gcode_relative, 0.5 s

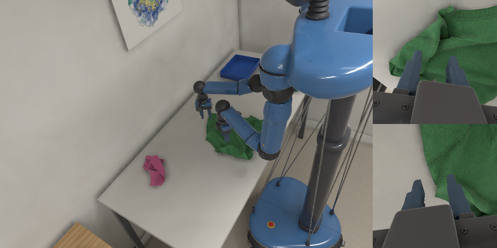R 590 -27 912, -5 -2 -100, -90 -44 5, 36. L 394 91 922, 0 0 -100, 71 -71 0, 39. Base. Camera -182 1037 2086, 49 -55 -68, -83 -54 -16

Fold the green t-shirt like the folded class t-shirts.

T1 G91 G1 X0.1 Y0.0 Z-38.1
T2 G91 G1 X0.6 Y0.1 Z-38.6
